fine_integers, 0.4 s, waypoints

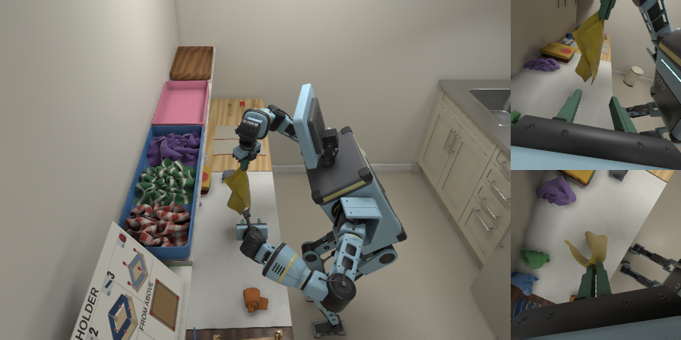R 489 0 381, 10 -12 -99, -77 -63 0, 5. L 470 231 292, 0 -90 -43, -100 0 1, 51. Base. Camera 518 1239 1348, -5 -78 -62, -100 5 2
48927,19,38073,27701,-13105,2130,462,46993,23124,29193,15304,-15147,9569,5109,0,0,0

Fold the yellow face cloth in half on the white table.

48849,45,38103,27767,-12974,2154,477,47057,23064,29269,15304,-15145,9566,5109,12,-59,-5
